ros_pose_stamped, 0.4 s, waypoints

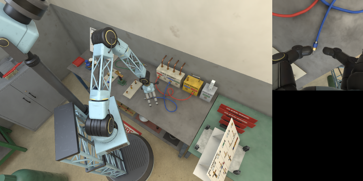R 474 319 94, 9 -2 -100, -14 -99 1, 26, tips 0 -26 158, 30 125 157, 0 24 160, -30 124 157. Base. Camera 278 -404 1344, 6 55 -84, 94 -32 -15
pose: {position: {x: 0.4744, y: 0.3193, z: 0.0940}, orientation: {x: 0.997, y: -0.068, z: 0.047, w: 0.007}}
gripper: {position: 0.0260}
thumb: {thumb_x: 0.0000, thumb_y: -0.0257, thumb_z: 0.1576}
index: {index_x: 0.0303, index_y: 0.1248, index_z: 0.1567}
middle: {middle_x: 0.0000, middle_y: 0.0236, middle_z: 0.1605}
ring: {ring_x: -0.0303, ring_y: 0.1243, ring_z: 0.1574}
base: {forward: 0.0000, left: 0.0000, turn_left: 0.000}

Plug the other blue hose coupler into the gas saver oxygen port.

pose: {position: {x: 0.4631, y: 0.3229, z: 0.0627}, orientation: {x: 0.987, y: -0.154, z: 0.045, w: 0.004}}
gripper: {position: 0.0253}
thumb: {thumb_x: 0.0000, thumb_y: -0.0256, thumb_z: 0.1580}
index: {index_x: 0.0303, index_y: 0.1244, index_z: 0.1575}
middle: {middle_x: 0.0000, middle_y: 0.0235, middle_z: 0.1604}
ring: {ring_x: -0.0303, ring_y: 0.1239, ring_z: 0.1581}
